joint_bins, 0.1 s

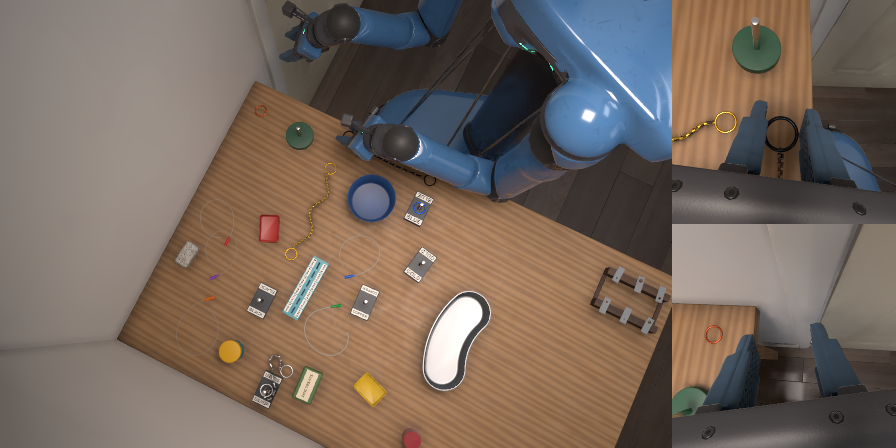R joints -1 -5 143 -23 -107 -155, 432 -289 143, 48 -36 -80, -59 -80 0, 46. L joints -32 -3 136 16 -99 161, 385 -41 119, 32 -51 -80, -85 -53 0, 31. Torso joints 590. Base. Camera 564 357 1526, -5 -14 -99, -92 39 -1

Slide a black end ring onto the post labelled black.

128 128 128 128 128 128 126 129 131 128 129 125 128 51 128 128 128 128
